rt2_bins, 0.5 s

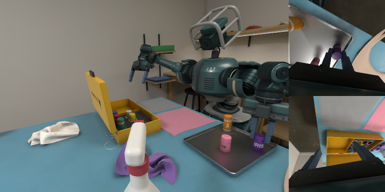R 466 -185 167, 46 21 -86, -43 90 0, 100. L 287 427 49, 9 3 -100, -27 96 0, 28. Base. Camera 792 669 338, -38 -88 -29, -91 41 -6

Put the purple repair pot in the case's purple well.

0 128 128 128 128 128 128 23 129 127 160 128 128 128 203 128 128 128
